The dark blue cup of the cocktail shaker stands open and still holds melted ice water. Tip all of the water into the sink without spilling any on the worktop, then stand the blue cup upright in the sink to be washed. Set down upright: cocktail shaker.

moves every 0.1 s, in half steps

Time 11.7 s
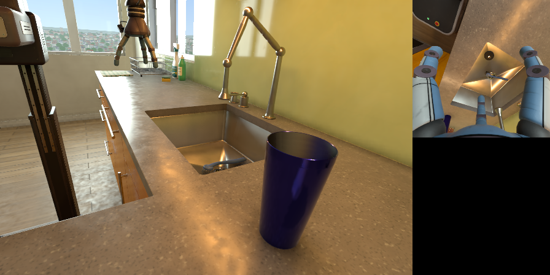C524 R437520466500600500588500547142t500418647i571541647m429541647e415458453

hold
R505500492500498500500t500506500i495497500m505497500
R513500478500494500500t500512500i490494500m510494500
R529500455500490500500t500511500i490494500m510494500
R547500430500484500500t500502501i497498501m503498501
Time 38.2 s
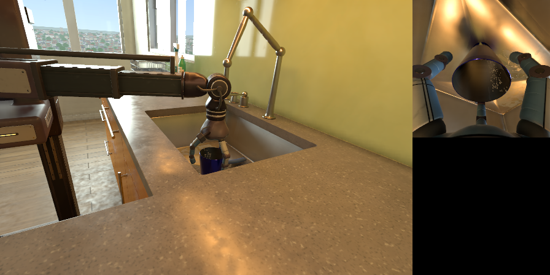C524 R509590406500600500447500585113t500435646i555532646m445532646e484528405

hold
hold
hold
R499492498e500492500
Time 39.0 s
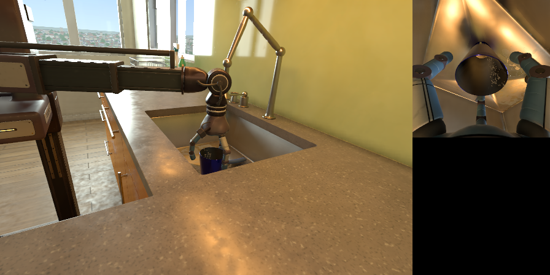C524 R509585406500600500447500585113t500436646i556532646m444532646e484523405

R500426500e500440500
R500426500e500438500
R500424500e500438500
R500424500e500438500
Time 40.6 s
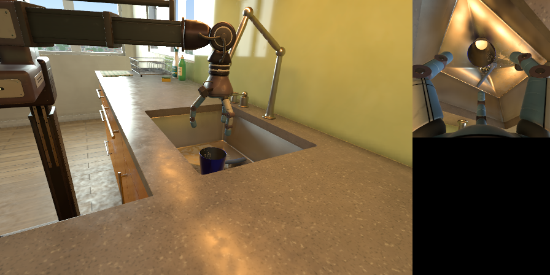C524 R509557406500600500447500585113t500436646i556533646m444532646e484496405

hold
hold
hold
hold
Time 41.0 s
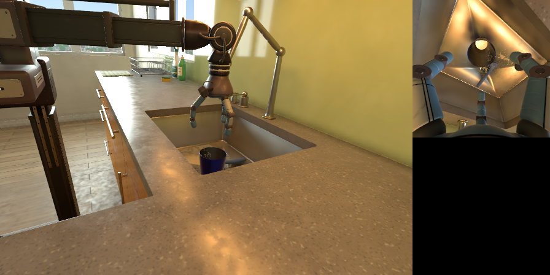C524 R509557406500600500447500585113t500436646i556533646m444532646e484496405

hold
hold
hold
hold
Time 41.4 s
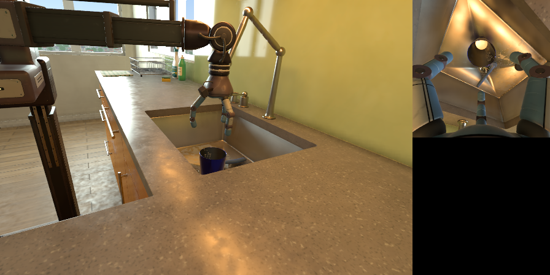C524 R509557406500600500447500585113t500436646i556533646m444532646e484496405

hold
hold
hold
hold
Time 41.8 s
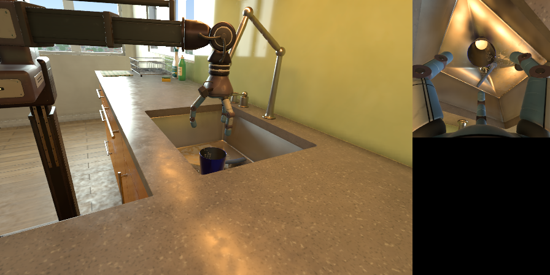C524 R509557406500600500447500585113t500436646i556533646m444532646e484496405

done
